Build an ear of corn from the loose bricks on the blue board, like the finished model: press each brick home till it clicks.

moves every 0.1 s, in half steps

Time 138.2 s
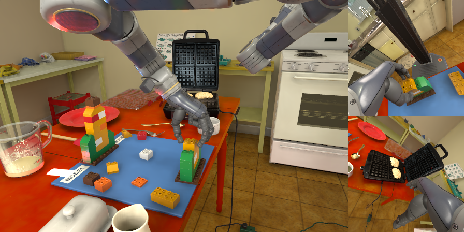C520 R590544526500600500422500562096t515488623i521606624m504606625r487607622l472604602e568529464 L510574401500600500403500523043t514484624i526427625m508425625r490458558l478459552e467489346

L466464490500490500500i498497501r500501506l500500504e495474472
L436472483500478500500t501498500i499500500m499500500r500500504l500500502e495474450
L413498477501462499500r500499503l500500502e498498436
L402526474501448499500r500500502e503516427
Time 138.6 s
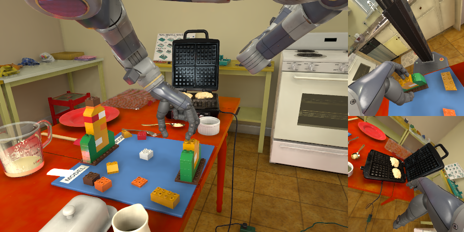C520 R590544526500600500422500562096t515488623i521606624m504606625r487607622l472604602e568529464 L498570398500600500400500506044t515483624i524424625m506424625r490460564l478460557e467485335

L398538472500442500500r500500502e507524431
L396540473499440501500l500500501e509530442
L399538476500440500500e510528452
L402538476500440500500e510528464
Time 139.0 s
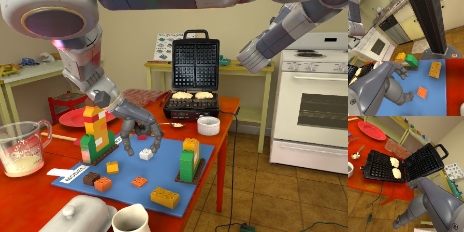C520 R589544526500600500422500562096t515488623i521606624m504606625r487607622l472604602e568529464 L475578393501600500407501462043t515482624i524424625m506424625r490460566l478460559e468491322

L406536478500442503500l501500501e511528468
L413534480500448503500e511526476
L427530483501456501500l501501501e509526486
L443530485500464500500e509524492
